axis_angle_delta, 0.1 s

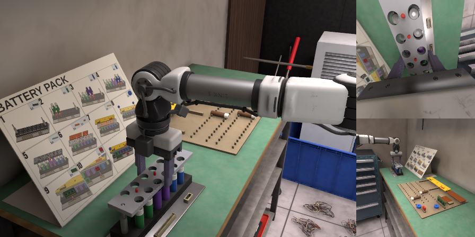R 724 359 95, 1 0 -100, -99 14 -1, 59. Base. Camera 446 924 557, 33 -83 -45, -93 -37 0

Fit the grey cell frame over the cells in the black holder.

position: -0.1 0.1 -0.1; rotation: -0.02 -0.04 1.00 0.1; gripper: 5.0
